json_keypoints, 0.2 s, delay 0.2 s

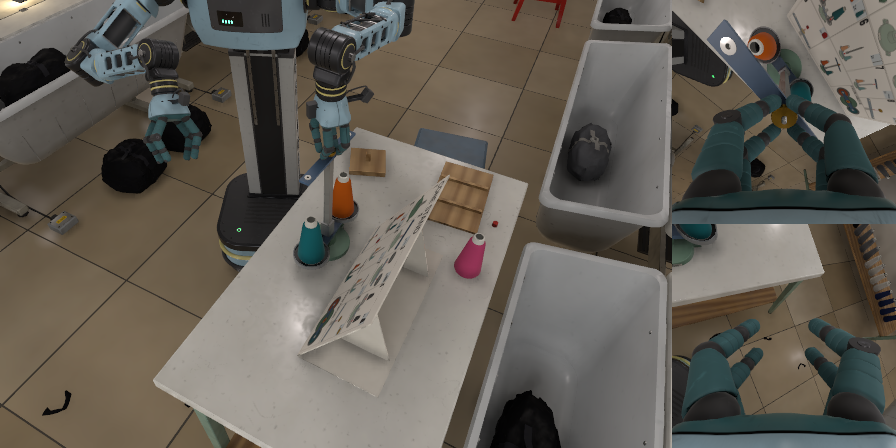R 543 -108 251, 63 17 -76, 63 -69 36, 50, tips 18 -33 131, 19 33 131, -19 33 131, -19 -33 131. L 580 240 316, 0 0 -100, 91 42 0, 4, tips 19 10 131, 19 -11 131, -19 -11 130, -19 12 131. Base. Camera 1357 250 942, -67 1 -74, -2 100 3
{"right": {"points": [467.7, -128.5, 342.1, 521.0, -84.0, 238.2, 564.8, -131.7, 263.5], "thumb": [18.5, -32.6, 131.3], "index": [18.6, 33.2, 130.9], "middle": [-18.6, 32.8, 131.2], "ring": [-18.6, -33.0, 131.2]}, "left": {"points": [580.7, 240.1, 436.2, 591.3, 244.9, 316.2, 569.6, 234.9, 316.3], "thumb": [18.7, 9.5, 130.8], "index": [18.6, -10.5, 130.9], "middle": [-18.6, -11.3, 130.2], "ring": [-18.6, 11.6, 131.0]}, "base": [0.0, 0.0, 0.000]}

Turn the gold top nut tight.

{"right": {"points": [467.4, -128.6, 342.2, 520.6, -83.9, 238.3, 564.7, -131.9, 263.8], "thumb": [18.5, -32.8, 131.4], "index": [18.6, 33.3, 130.8], "middle": [-18.6, 33.6, 131.3], "ring": [-18.6, -33.8, 131.3]}, "left": {"points": [580.3, 239.7, 436.5, 591.4, 235.8, 316.5, 569.3, 243.4, 316.5], "thumb": [18.1, 10.1, 130.8], "index": [18.6, -9.0, 130.5], "middle": [-18.6, -11.6, 130.4], "ring": [-18.6, 11.6, 130.1]}, "base": [-0.1, 0.2, 0.000]}
